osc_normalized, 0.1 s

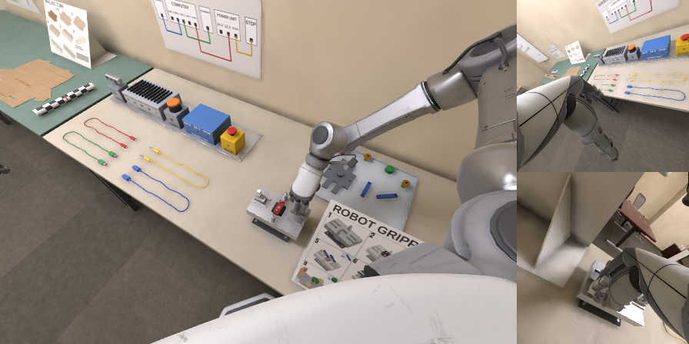R 391 -254 99, 0 0 -100, -62 79 0, 18, tips 16 35 134, 25 68 135, 7 68 135, -11 45 62. L 473 399 372, 0 0 -100, -100 0 0, 104, tips 9 10 133, 25 -112 135, 6 -113 135, -11 -113 131. Base. Camera 124 -22 729, 56 -18 -81, -30 -95 0

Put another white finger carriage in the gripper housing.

[-0.017, 0.016, 0.016, -0.001, 0.000, 0.013, 0.94, 0.000, 0.000, 0.000, 0.000, 0.000, 0.000, 0.000, 0.000, 0.000, 0.000, 0.009, -0.005, 0.000, 0.000, 0.000, 0.000, 0.000, 0.000, -1.00, 0.000, 0.000, 0.000, 0.000, 0.000, 0.000, 0.000, 0.000, 0.000, 0.000, 0.000, 0.000, 0.000, 0.000, 0.000]
